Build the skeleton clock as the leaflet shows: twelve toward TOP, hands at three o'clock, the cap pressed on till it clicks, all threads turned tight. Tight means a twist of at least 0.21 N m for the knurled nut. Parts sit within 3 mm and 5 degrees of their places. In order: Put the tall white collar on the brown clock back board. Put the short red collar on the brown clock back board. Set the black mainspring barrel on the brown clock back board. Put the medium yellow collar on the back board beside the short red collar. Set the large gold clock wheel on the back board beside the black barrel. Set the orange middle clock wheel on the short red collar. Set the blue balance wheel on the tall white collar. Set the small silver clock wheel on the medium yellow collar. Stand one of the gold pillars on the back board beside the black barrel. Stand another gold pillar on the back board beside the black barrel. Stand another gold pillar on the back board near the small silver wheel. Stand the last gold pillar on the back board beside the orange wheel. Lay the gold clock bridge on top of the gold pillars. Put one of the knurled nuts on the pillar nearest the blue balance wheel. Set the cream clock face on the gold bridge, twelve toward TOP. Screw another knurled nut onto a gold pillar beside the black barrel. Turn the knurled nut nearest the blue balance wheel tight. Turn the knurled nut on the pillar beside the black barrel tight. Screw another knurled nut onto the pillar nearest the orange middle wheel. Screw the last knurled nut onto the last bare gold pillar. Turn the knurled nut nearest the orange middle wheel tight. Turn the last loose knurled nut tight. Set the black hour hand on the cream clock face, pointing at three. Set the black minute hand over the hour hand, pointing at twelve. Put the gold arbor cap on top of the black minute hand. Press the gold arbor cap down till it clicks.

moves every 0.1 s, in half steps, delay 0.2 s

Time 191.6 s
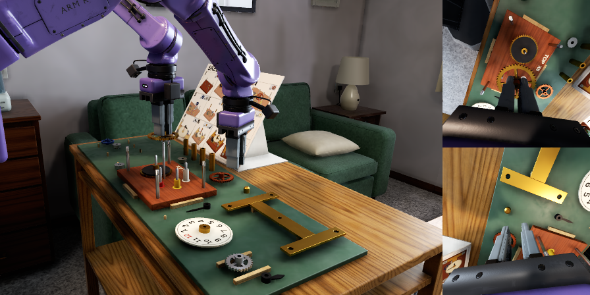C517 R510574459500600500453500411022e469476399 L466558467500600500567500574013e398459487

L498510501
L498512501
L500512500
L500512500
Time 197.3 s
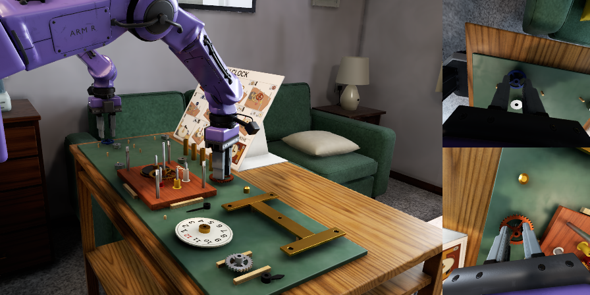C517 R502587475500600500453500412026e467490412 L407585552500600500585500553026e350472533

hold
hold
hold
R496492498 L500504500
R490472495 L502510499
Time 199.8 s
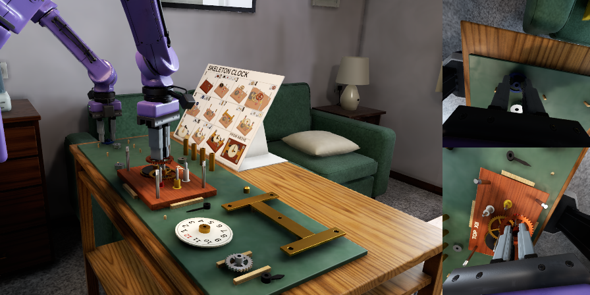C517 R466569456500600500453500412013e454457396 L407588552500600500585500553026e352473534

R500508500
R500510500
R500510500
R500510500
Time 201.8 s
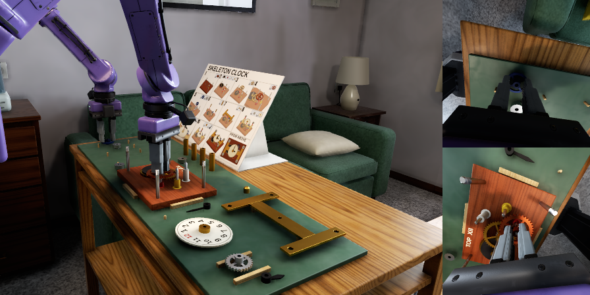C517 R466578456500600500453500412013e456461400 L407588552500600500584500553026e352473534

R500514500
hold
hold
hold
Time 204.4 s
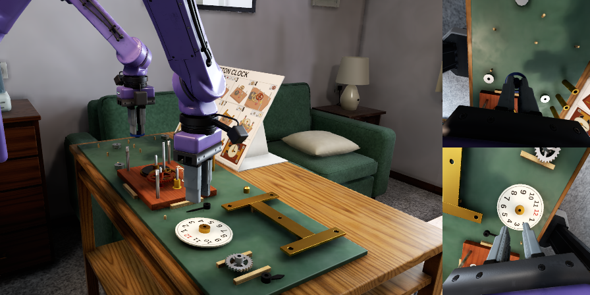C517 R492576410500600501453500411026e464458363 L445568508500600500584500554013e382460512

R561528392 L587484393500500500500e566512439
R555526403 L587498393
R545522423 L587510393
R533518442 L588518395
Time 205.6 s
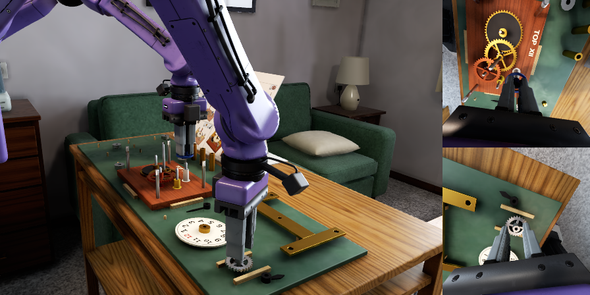C517 R508583382500600500453500411026e467464348 L480570465499600500584500554013e410474486

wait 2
R500506500 L500506500
R500512500 L500508500
R500514500 L500510500
R501516502 L500512500
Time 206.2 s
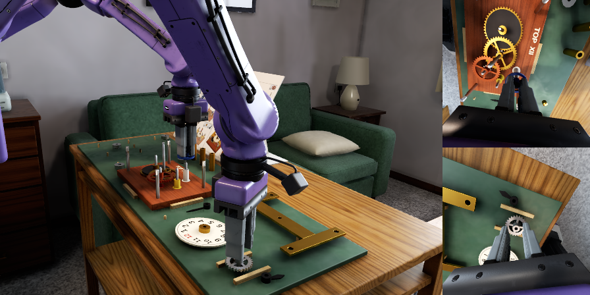C517 R508583382500600500453500411026e467465348 L480570465500600500584500554013e410474486

R501514502 L498512501
R500514500 L498510501
R498514501 L498510501
R500514500 L500510500
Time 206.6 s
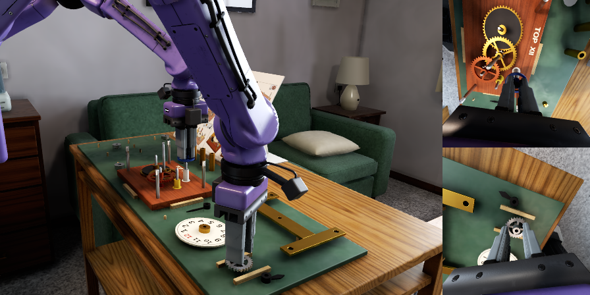C517 R508585382500600500453500411026e469466348 L480572465500600500584500554013e410475486

R500512500 L500514500
L500514500
L500516500
L500516500
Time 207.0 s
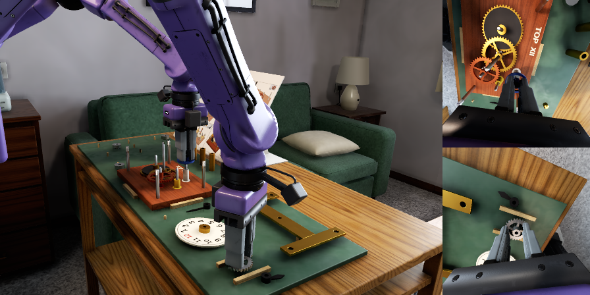C517 R508587382500600500454500411026e469467349 L480573465500600500584500554013e411476486

L498516501
L500516500
hold
L500508500
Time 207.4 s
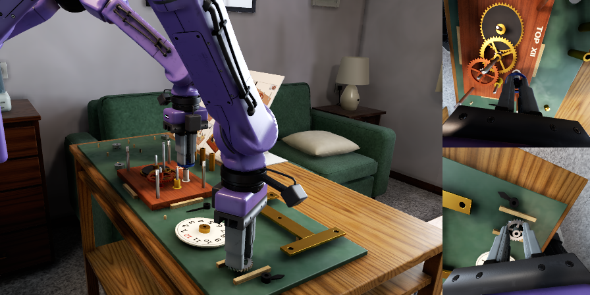C517 R508587382500600500453500411026e469467349 L480575465500600500584500554013e412477485

hold
hold
R500502500500500500474 L498504501500500500515
hold
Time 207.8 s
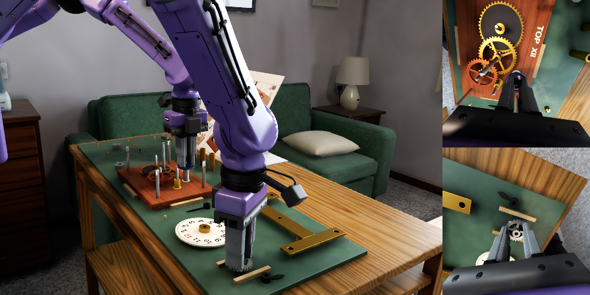C517 R508587382500600500453500411026e469467349 L480576465500600500584500554013e412478485

hold
L500502500
R498490501 L499492503
R499468503 L500474507
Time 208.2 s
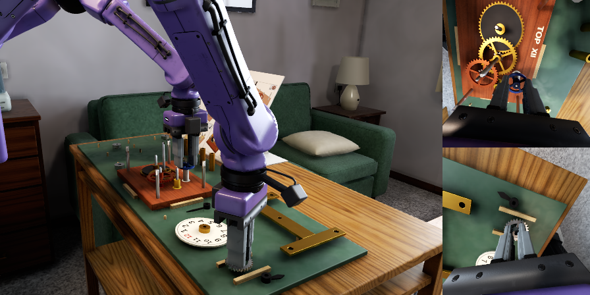C517 R508587382500600500453500411013e469467349 L480576465500600500584500554028e412477485

R492450517 L498464527
R479438543 L495466557
R464444576e472456534 L493478589
R453456604 L492492613
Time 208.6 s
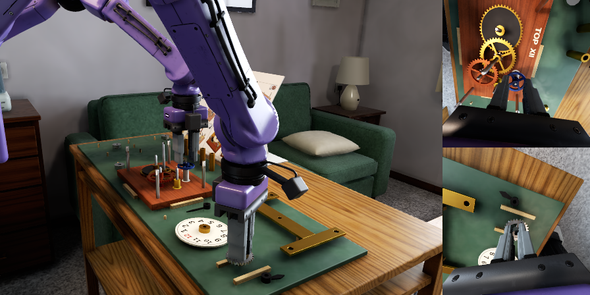C517 R508582383500600500453500412013e466463348 L480572467500600500584500554028e410475488

R448472621 L489502624
R443480629 L490508628
R441482630 L489512627e475514570
R438480629 L489514627
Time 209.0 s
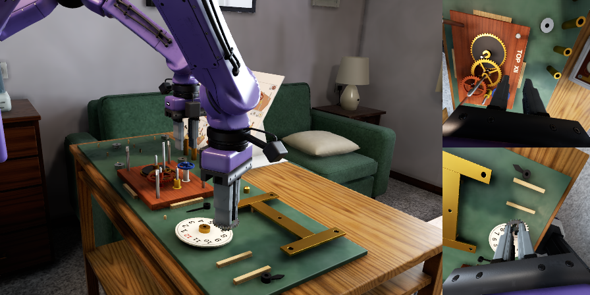C517 R501574400500600500453500411013e464458359 L478570485500600500584500554028e406474498

R440480631e485486582 L489518627
R439480634 L490522628
R439482634 L491522623
R441482633 L490522614
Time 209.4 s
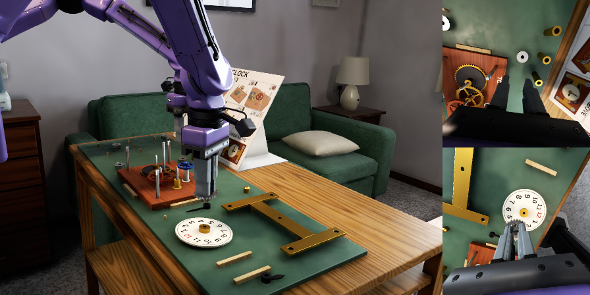C517 R491571421500600499453500412013e462456373 L476572506500600500584500553028e403479508

R442486627 L490518595
R446490618 L494514574
R455498598 L495510550
R465508573 L498506527
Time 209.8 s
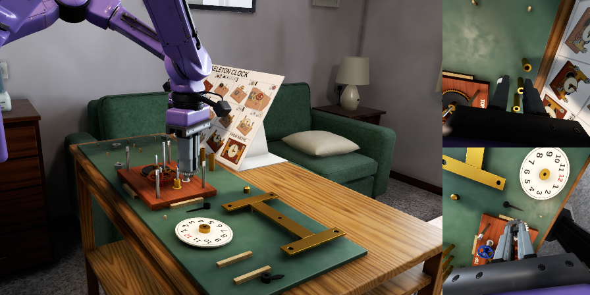C517 R482568439500600499453499412013e460456383 L475575522500600500584500554028e401483513

R479512546e490508537
R490510522
hold
hold
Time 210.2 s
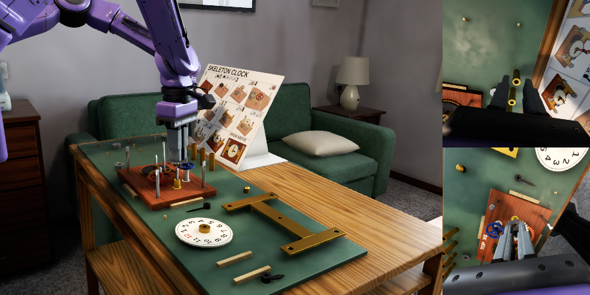C517 R476569454500600500453500412013e458459394 L474576529500600500584500554028e400485515

hold
hold
R500506500 L502506499
R498508501 L502512499
R498510501 L502516499
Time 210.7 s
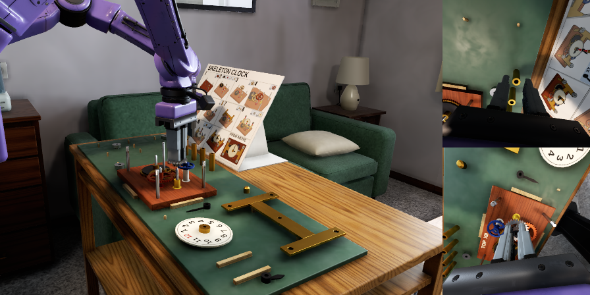C517 R476569454500600500453500411013e458459394 L474576528500600500584500554028e400485515

R500510500 L500516500
R500510500 L500516500
R500510500 L499516498
R500510500 L499516498
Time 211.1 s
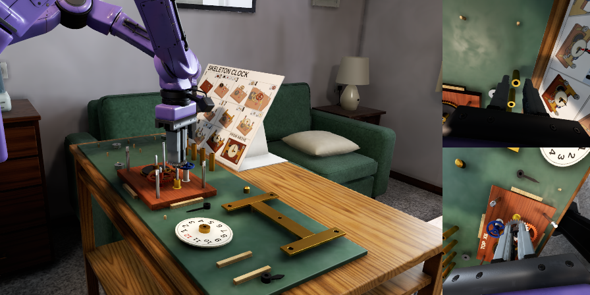C517 R476570454500600500453500411013e458460395 L475579528500600500584500554028e401486515

R500510500 L500516500
R500512500 L500514500
R500516500 L501514502
R500516500 L500514500
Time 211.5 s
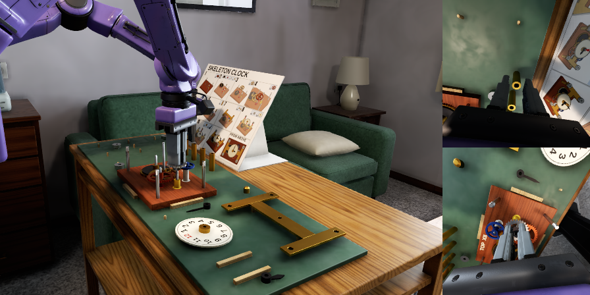C517 R475572454500600500453500411013e459461395 L475581528500600500584500554028e402488515

R500516500 L500514500
R500516500 L500512500
R500518500
R500518500
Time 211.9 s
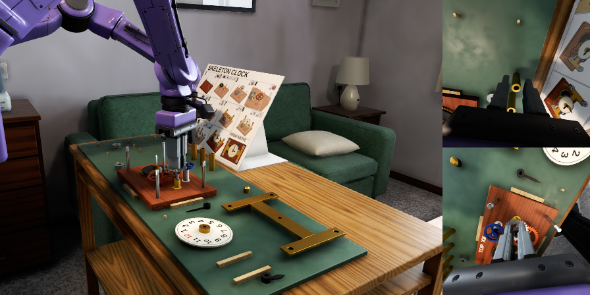C517 R475574454500600500453500411013e459462396 L475583528500600500584500554028e402489515

R500516500
R500516500
R500516500
hold
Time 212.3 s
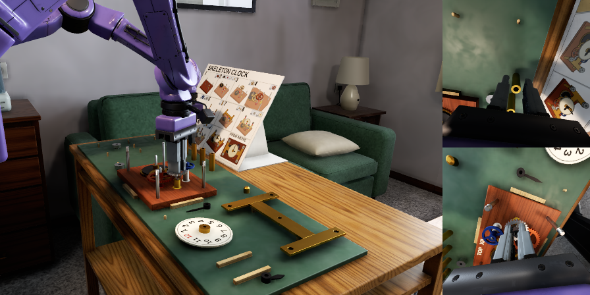C517 R475576454500600500453500411013e460463397 L475583528500600500584500554028e402489515

hold
hold
R500504500500500500510 L500502500500500500472
hold
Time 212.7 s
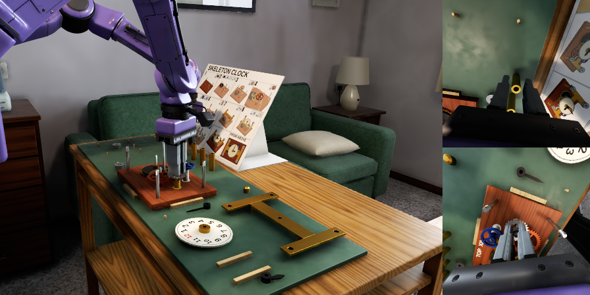C517 R475577454500600500453500411013e460463398 L475583528500600500584500554028e402489515

hold
hold
R500500500 L500498500
R500486500 L499482498
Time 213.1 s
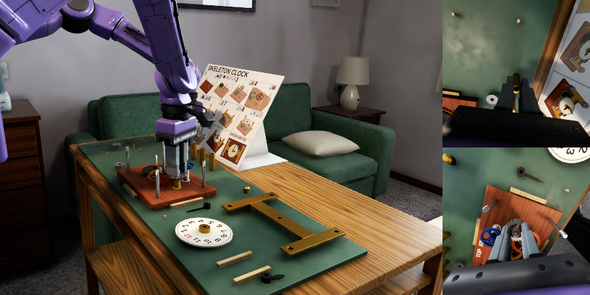C517 R476578454500600500454500411023e460464398 L475583528500600500584500554015e402489515

R503470501500504500500 L497464495
R516458511500514500500 L492444475
R532458522500528500500 L486434450
R556474538500542500500 L479432424
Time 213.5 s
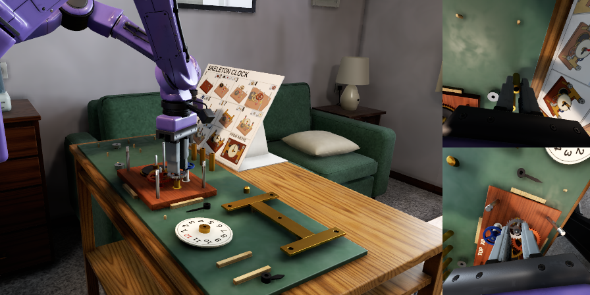C517 R476574455500600500452500413023e460462396 L474578527500600500584500554015e401485515

R571494548500554500500 L476434407
R578510551500558500500 L473438399e471426471
R574516548500556500500 L471440396
R559514539500546500500 L471448398
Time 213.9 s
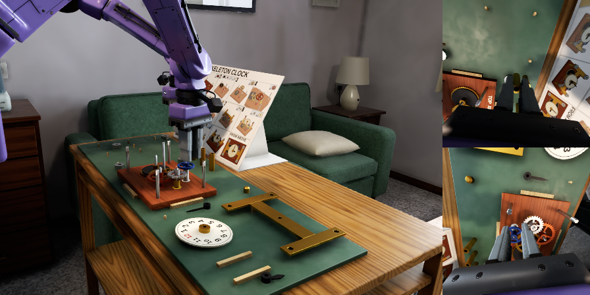C517 R486571462500600500430500429023e461466400 L471567514500600501584499554015e397473511

R544510529502534499500e513534518 L472460405
R527506517501520497500e510520505 L479480424
Re506508499 L485496446
R504504502 L493504469
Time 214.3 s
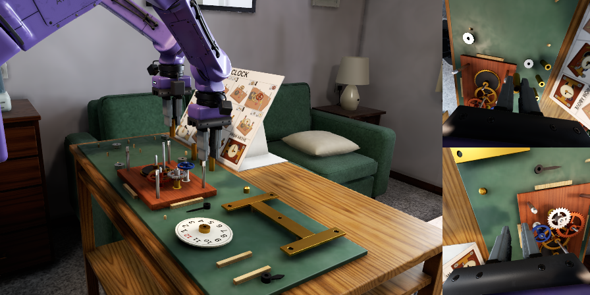C517 R495572467500600500416500446023e463473405 L467560499500600501584500554015e394465505

hold
R500502500500500500500
R500502500 L499502498
hold
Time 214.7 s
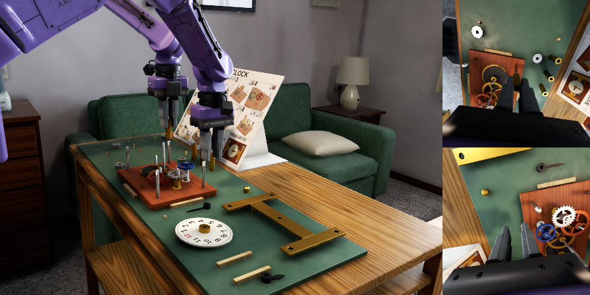C517 R495573468500600500415500447023e464473405 L466560495500600500584500554015e394464504

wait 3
L500504500
L500506500
L500510500
L500510500
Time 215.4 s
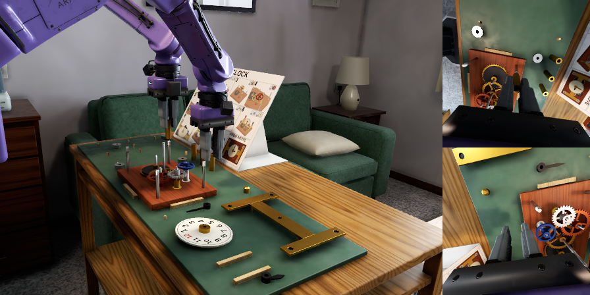C517 R495573468500600500415500447023e464473405 L466560495500600500584500554015e394464504

L500510500
L500510500
L500510500
L500512500
